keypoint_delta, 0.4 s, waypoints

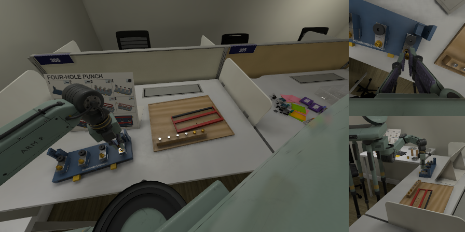R -237 443 237, 0 100 0, 80 0 60, 8. Base. Head -32 48. Camera 542, 0 74 67, 100 0 0

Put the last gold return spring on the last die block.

R499507499505500503492500494 B500500500 E501500
